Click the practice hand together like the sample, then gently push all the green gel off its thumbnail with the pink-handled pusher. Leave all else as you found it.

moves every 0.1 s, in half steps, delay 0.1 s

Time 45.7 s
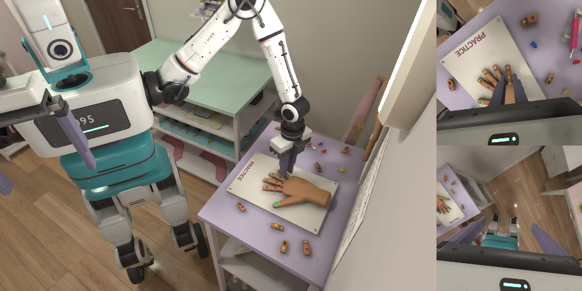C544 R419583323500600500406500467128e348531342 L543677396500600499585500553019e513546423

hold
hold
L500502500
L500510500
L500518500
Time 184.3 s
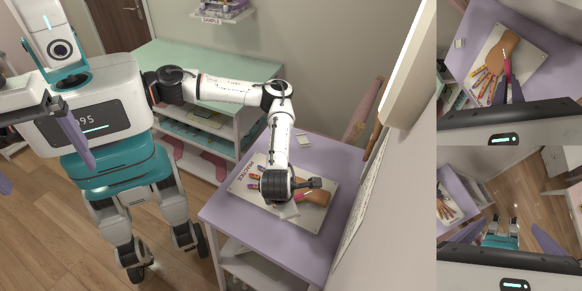C544 R419583323500600500405500467128e348531342 L537674365524587542523537410011e532608411

L522498505
L510506506
L496506502
L484504497
L478506495
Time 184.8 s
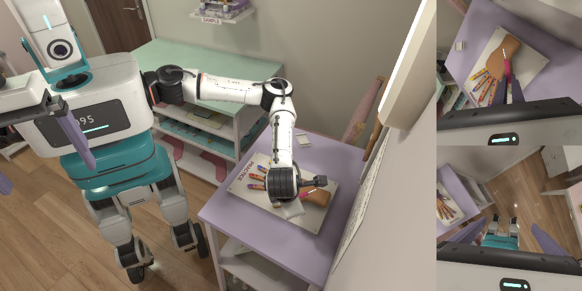C544 R419583323500600500405500467128e348531342 L540673366524587542524537410011e532608412

L480506496
L500500500
L520494504
L523498507
L512506505
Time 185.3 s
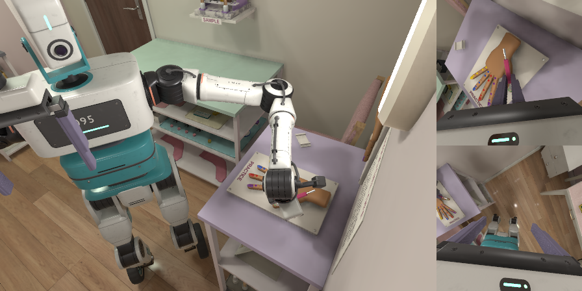C544 R419583323500600500406500467128e348531342 L540673366524587543524537410011e532608411

L497506500
L484504497e499496492
L475506495
L478506495
L496500499
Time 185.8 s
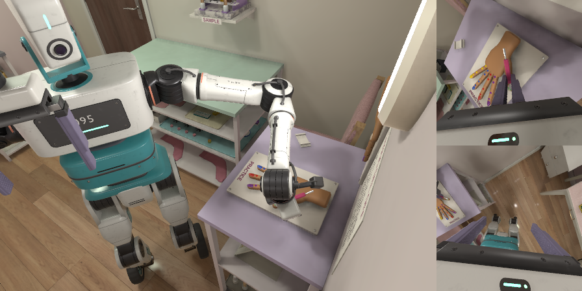C544 R419583323500600500405500467128e348531342 L537674365524587542523537410011e532608411

L514492502
L521492503
L516500503
L507506504
L502508504
